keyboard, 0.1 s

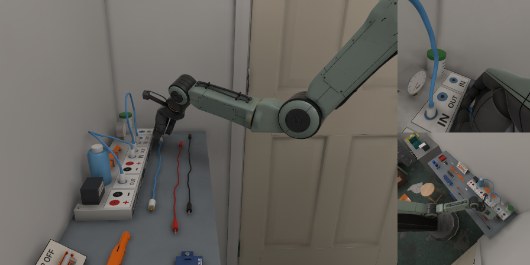R -154 435 1026, -37 93 -2, -5 0 100, 0, tips 22 45 129, 25 67 130, 8 52 90, -13 48 80. Base. Camera 467, 0 37 93, 100 0 0

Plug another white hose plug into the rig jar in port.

> f1 w5 e2 j2
